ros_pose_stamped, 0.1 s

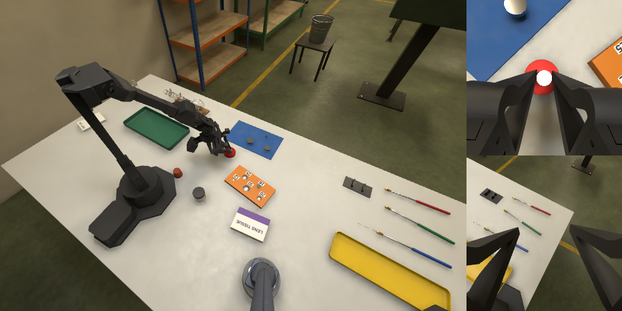R 302 -516 222, 69 25 -69, 45 -89 13, 66. L 355 292 27, 29 -44 -85, -79 -61 4, 19. Camera -94 35 661, 54 28 -79, 47 -89 0
right_pose: {position: {x: 0.3016, y: -0.5162, z: 0.2225}, orientation: {x: -0.887, y: -0.236, z: -0.395, w: 0.033}}
right_gripper: {position: 0.0660}
left_pose: {position: {x: 0.3547, y: 0.2922, z: 0.0273}, orientation: {x: 0.866, y: -0.420, z: 0.234, w: 0.138}}
left_gripper: {position: 0.0189}

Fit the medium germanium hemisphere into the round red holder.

right_pose: {position: {x: 0.3017, y: -0.5163, z: 0.2225}, orientation: {x: -0.887, y: -0.236, z: -0.395, w: 0.033}}
left_pose: {position: {x: 0.3564, y: 0.2933, z: 0.0256}, orientation: {x: 0.867, y: -0.419, z: 0.233, w: 0.137}}
left_gripper: {position: 0.0171}
